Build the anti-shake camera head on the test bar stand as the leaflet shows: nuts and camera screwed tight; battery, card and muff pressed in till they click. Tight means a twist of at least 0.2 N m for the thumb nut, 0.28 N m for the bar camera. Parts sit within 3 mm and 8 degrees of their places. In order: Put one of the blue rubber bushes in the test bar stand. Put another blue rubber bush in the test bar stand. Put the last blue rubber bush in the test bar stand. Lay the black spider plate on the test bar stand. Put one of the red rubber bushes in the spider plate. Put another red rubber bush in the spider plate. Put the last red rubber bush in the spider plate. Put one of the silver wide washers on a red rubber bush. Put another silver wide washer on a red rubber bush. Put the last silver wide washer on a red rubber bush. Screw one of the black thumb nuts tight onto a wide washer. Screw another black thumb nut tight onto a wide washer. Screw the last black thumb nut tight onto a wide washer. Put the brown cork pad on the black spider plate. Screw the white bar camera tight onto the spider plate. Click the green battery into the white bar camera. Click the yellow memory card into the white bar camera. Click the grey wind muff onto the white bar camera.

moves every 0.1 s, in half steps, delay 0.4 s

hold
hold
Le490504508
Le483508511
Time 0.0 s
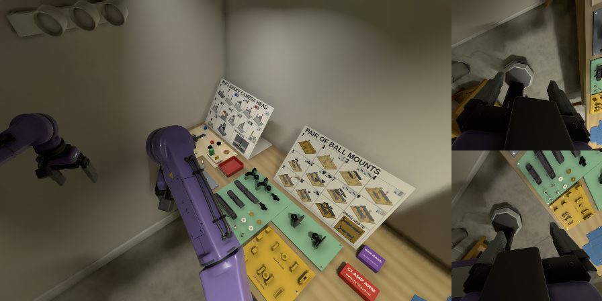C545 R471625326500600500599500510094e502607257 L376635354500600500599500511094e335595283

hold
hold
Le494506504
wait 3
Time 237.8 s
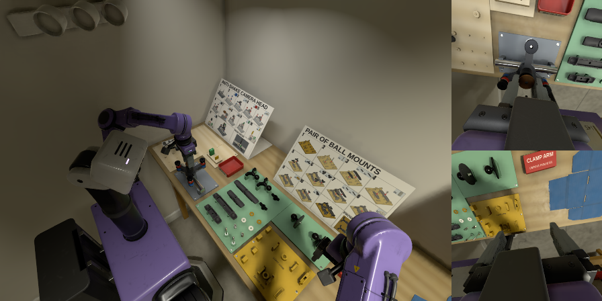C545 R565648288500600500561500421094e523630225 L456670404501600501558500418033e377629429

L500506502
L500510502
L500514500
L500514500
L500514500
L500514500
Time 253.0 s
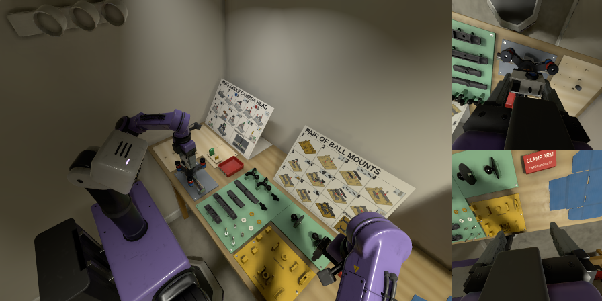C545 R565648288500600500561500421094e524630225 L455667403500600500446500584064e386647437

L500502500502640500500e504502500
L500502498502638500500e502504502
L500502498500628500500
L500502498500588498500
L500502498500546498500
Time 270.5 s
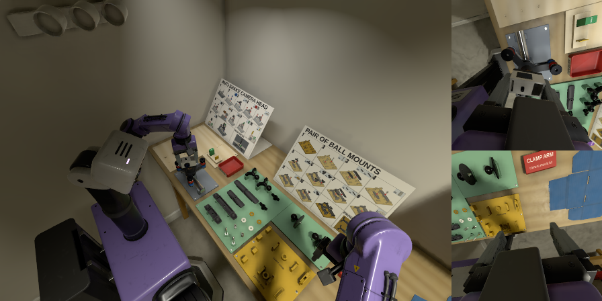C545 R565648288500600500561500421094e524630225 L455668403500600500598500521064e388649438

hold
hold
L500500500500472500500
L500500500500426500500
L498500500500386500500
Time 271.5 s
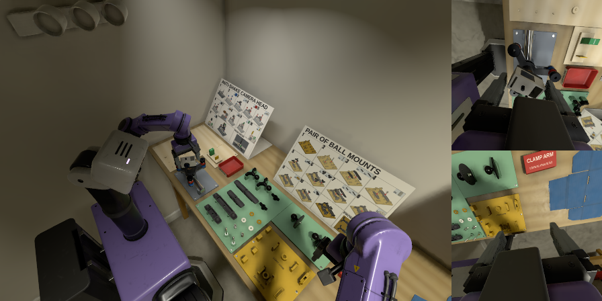C545 R565648288500600500561500421094e524630225 L455668403500600500573500568081e386646437

L500498500500360500500
L500500500500360500500e488484493
L500500500500360500500
L500500500500362500500
L500500500500362500500
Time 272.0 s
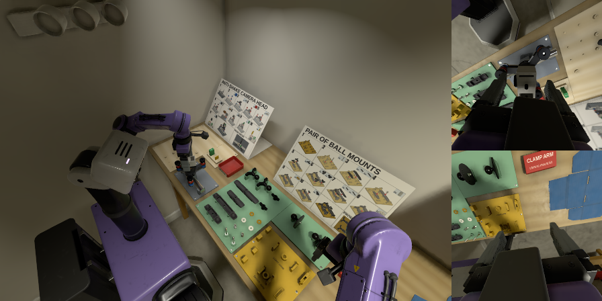C545 R565648288500600500561500421094e524630225 L455668403500600500479500598081e383641435

L500500500500362500500
L500500500500374500500
L500498500500396500500e494488494
L500498500500428500500
hold
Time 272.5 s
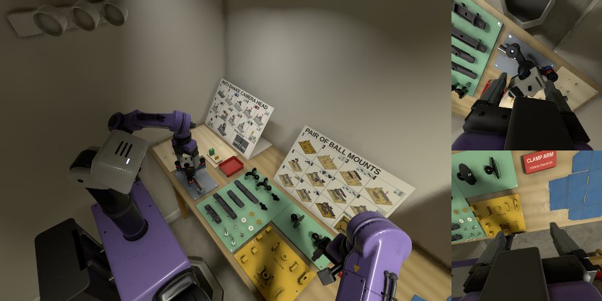C545 R565648288500600500561500421094e524630225 L455668403500600500405500531081e380637434

hold
hold
hold
L500500500500500500477
hold
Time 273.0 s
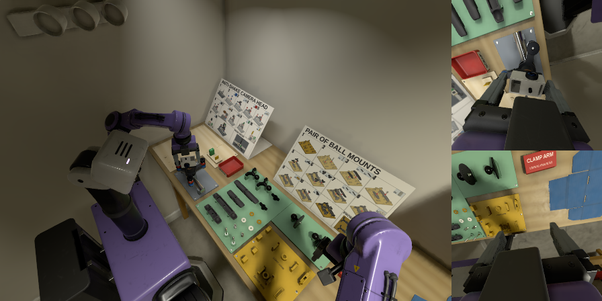C545 R565648288500600500561500421094e524630225 L455668403500600500402500481081e379635433

hold
hold
L500500500500510500500
L500500500500550500493
L500502500500594500504
L500502500500626500500
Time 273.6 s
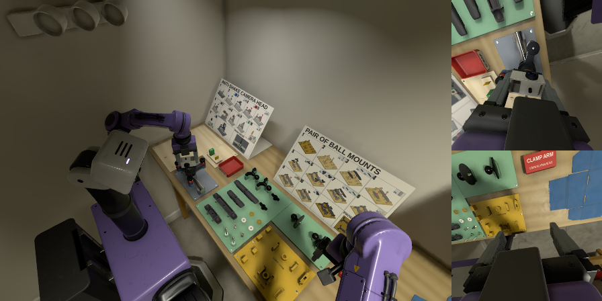C545 R565648288500600500561500421094e524630225 L455668403500600500402500480064e380635433

L500502500500638500500
L500502500500640500500e511524513
L500502500500640500500
L500502500500638500500
L500500500500638500500
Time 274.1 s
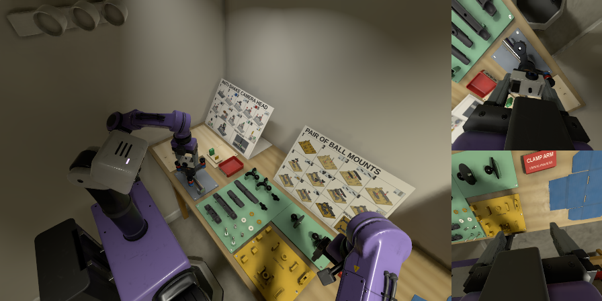C545 R565648288500600500561500421094e524630225 L455668403500600500406500534064e380637433

L500500500500640500500e512526511
L500502500500640498500
L500502500500640500500
L500502500500640500500
L500502500500640500500
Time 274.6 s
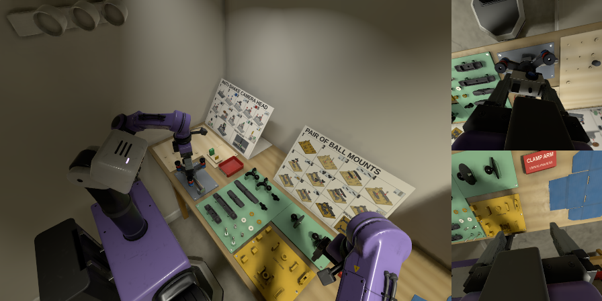C545 R565648288500600500561500421094e524630225 L455668403500600500492500600064e383642436

L500502500500634500500e516528509
L500500500500612500500
L500500500500584500500
L500500500500548500500
hold
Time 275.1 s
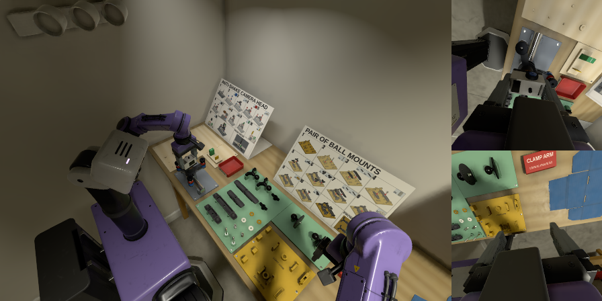C545 R565648288500600500561500421094e524630225 L455668404500600500582500557064e386647438

hold
hold
L500500500500500500517
hold
hold
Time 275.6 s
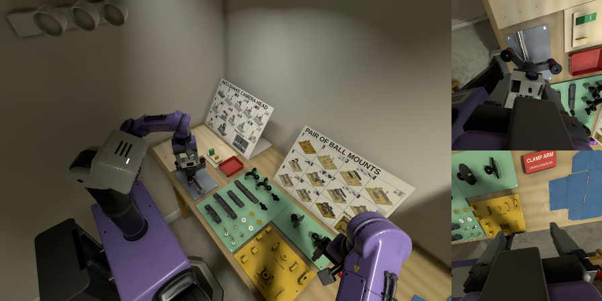C545 R565648288500600500561500421094e524630225 L455668404500600500597500522064e388649438

hold
hold
L500500500500470500500
L500500500500426500500
L500500500500386500500
L498500500500368498500
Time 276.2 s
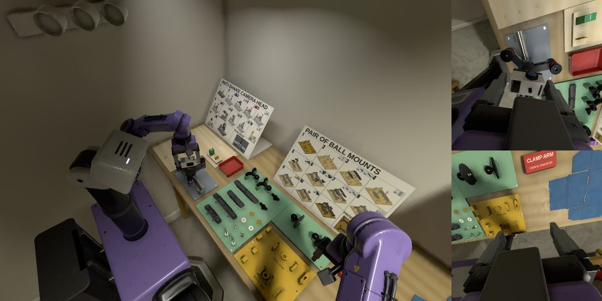C545 R565648288500600500561500421094e524630225 L455668404500600500597500522081e388649438

L498500500500362498500e486484493
L500500500500362498500
L500500500498362500500
L500500500500360500500
L500500500500360500500
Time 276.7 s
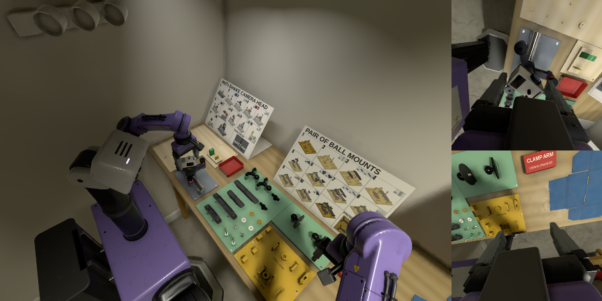C545 R565648288500600500561500421094e524630225 L455668404500600500556500583081e385645437

L500498500500360500500
L500498500500362500500
L500500500500362500500e490482492
L500500500500362500500
L500500500500362500500
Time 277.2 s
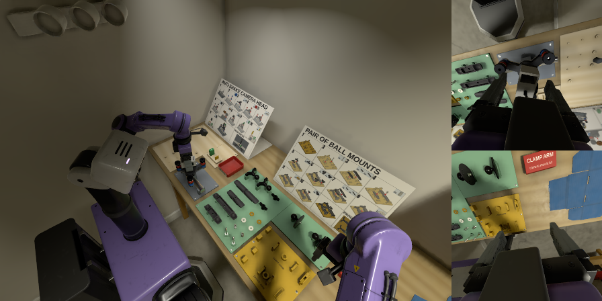C545 R565648288500600500561500421094e524630225 L455668403500600500466500594081e383641436

L500498500500374500500
L500500500500394500500
L500500500500428500500
hold
hold
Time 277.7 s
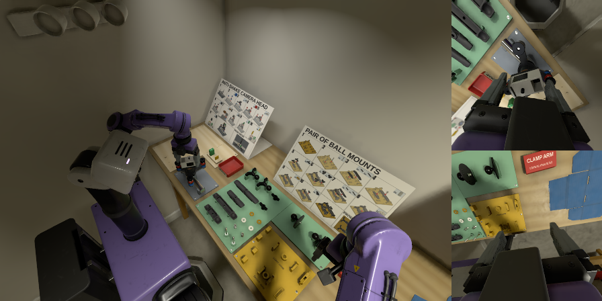C545 R565648288500600500561500421094e524630225 L455668404500600500402500518081e380637433

L500500500500498500500
L500500500500500500477
hold
hold
L500500500
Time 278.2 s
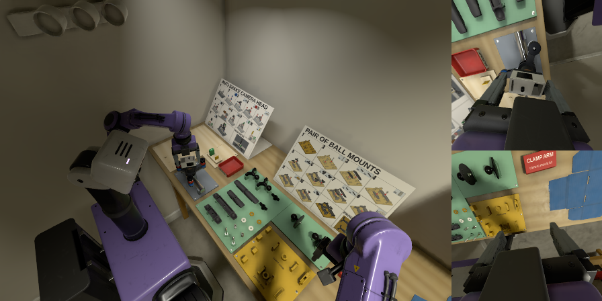C545 R565648288500600500561500421094e524630225 L455668404500600500403500478081e379634432

L500500500500500500493
L500500500500530500504e506510506
L500500500500574500500
L500500500500614500500
L500500500500632500500
L500500500500638500500
L500500500500638500500e512524511
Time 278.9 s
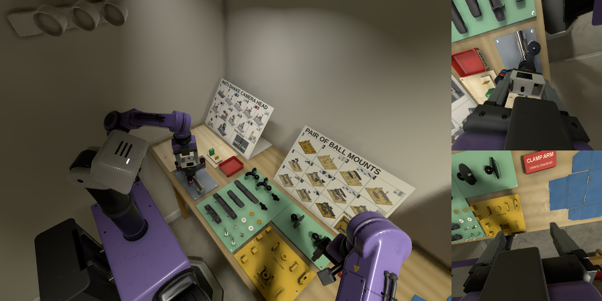C545 R565648288500600500561500421094e524630225 L455668404500600500401500486064e380636433

L500500500500640500500
L500500500500640500500
L500500500500640500500
L498500500500638500500
L498500500500638500500e516528511
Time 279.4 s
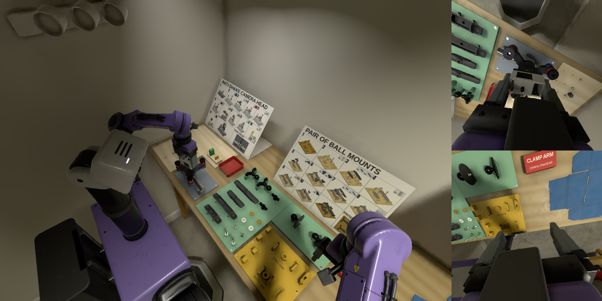C545 R565648288500600500561500421094e524630225 L455668404500600500426500567064e381639434

L498500500500640500500
L498500500500640500500
L500500500500640500500
L500500500500626500500
L500500500500604500500
